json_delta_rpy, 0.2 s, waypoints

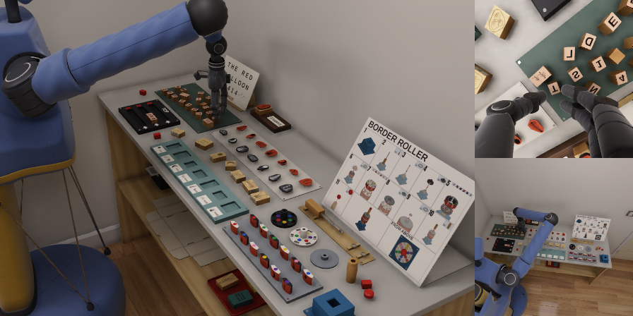R 709 -4 50, 0 0 -100, 47 88 0, 24, tips 0 -24 177, 15 23 178, -15 23 178. Base. Camera 147 -1937 1065, 27 81 -52, 95 -32 0

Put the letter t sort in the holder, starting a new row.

{"arm": {"position": {"x": -0.4, "y": 0.7, "z": -10.7}, "rotation": {"roll": 0.1, "pitch": 0.1, "yaw": 0.6}, "thumb": {"thumb_x": 0.0, "thumb_y": -0.1, "thumb_z": 0.0}, "index": {"index_x": 0.0, "index_y": 0.7, "index_z": 0.1}, "middle": {"middle_x": 0.0, "middle_y": -0.1, "middle_z": 0.5}}}
